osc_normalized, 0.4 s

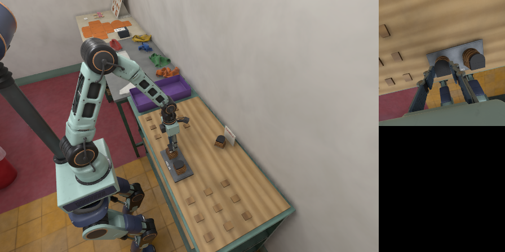R 415 60 115, 0 0 -100, 0 -100 0, 44. Base. Camera 216 -612 995, 28 62 -73, 90 -44 -3

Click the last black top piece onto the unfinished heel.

[-0.048, -0.001, -0.019, 0.000, 0.000, 0.000, 0.50, 0.000, 0.000, 0.000]
